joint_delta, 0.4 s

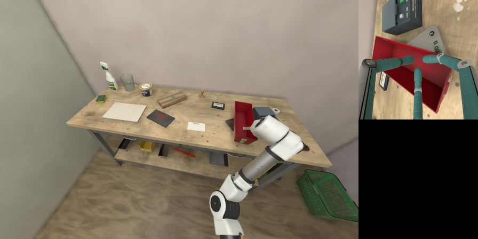R joints 108 -6 30 79 136 101 -11, 899 -392 1048, 63 -35 -69, -57 40 -72, 19, tips 0 -15 200, 14 8 199, -14 8 199. Torso joints 88. Base. Head 5 45. Camera 415 3 1577, 70 6 -71, 9 -100 0

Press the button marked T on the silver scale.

R580587686370564441225486t500508500i494497500m507496500 B500500500
